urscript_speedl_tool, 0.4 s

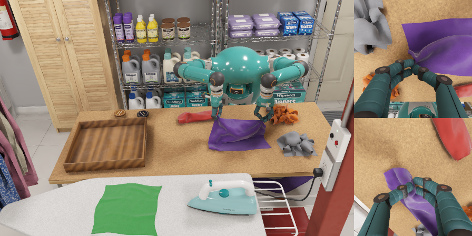R 155 961 1340, 0 100 7, 42 -6 91, 0, tips 0 -7 143, 12 8 145, -12 9 145. L 400 975 1323, 1 100 6, -100 1 8, 0, tips 0 5 142, 12 -6 144, -12 -8 145. Base. Camera 1102, -3 58 81, 100 5 0

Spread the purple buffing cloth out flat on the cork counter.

speedl(in_tool([0.021, 0.062, 0.062, -0.34, 0.12, 0.00]), a=5) # right
rq_move(255) # right
set_thumb([0.000, 0.000, 0.000]) # right
set_index([0.000, 0.000, 0.000]) # right
set_middle([0.000, 0.000, 0.000]) # right
speedl(in_tool([-0.054, 0.001, 0.057, -0.01, -0.38, 0.00]), a=5) # left
rq_move(255) # left
set_thumb([0.000, 0.000, 0.000]) # left
set_index([0.000, 0.000, 0.000]) # left
set_middle([0.000, 0.000, 0.000]) # left
set_base([0.000, 0.000, 0.000])
